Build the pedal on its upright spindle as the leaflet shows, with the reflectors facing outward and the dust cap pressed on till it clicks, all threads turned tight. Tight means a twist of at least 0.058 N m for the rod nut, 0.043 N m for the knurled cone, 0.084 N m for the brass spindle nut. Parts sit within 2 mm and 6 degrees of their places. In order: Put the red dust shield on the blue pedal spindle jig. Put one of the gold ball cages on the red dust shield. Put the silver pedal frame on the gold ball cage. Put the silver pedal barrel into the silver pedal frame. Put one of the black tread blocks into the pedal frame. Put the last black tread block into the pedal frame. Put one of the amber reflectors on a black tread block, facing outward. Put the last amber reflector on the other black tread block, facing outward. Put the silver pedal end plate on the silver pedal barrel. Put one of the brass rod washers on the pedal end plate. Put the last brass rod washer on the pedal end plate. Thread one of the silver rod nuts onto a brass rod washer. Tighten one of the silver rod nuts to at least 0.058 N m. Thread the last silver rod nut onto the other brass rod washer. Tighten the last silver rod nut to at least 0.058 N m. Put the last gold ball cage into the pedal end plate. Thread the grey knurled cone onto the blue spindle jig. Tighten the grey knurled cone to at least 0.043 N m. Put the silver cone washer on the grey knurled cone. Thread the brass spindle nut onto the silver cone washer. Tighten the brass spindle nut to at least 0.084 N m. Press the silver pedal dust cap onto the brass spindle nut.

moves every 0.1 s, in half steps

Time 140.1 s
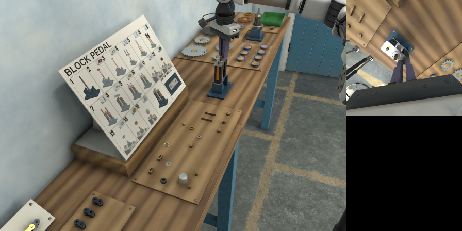C537 R539627503500600500459500591010e619578463

R499500498500606500500
R500500500500606500500e502492499
R500500500501606502500
R500500500501606502500
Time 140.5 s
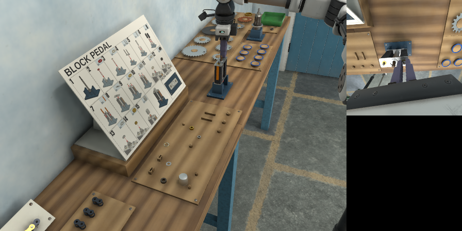C537 R539627503500600500537500593010e619577463

R498500501500606500500e502496499
R498500501500606500500
R500500500500606500500e502492499
R500500500501606502500
